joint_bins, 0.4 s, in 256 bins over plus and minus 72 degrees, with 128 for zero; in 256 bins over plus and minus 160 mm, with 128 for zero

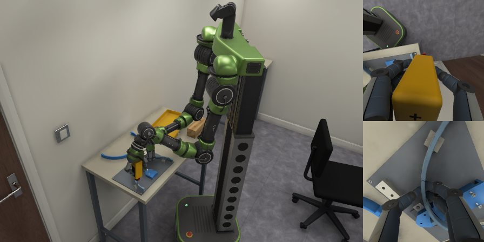R joints -41 7 85 -39 -103 -76, 429 -8 888, 0 0 -100, -37 93 0, 0, tips 0 -8 144, 12 8 146, -12 9 146. L joints 8 3 125 -19 -91 -156, 486 316 1092, 0 0 -100, 78 63 0, 35, tips 0 24 143, 12 -28 146, -12 -28 147. Torso joints 769. Base. Camera 365 1376 2132, -8 -82 -57, -100 7 4

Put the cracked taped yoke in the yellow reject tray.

128 128 143 125 117 118 0 128 127 128 128 128 128 128 128 128 128 128 128 128 128 128 40 128 128 128 128 128 128 128 128 128 128 128 128 128
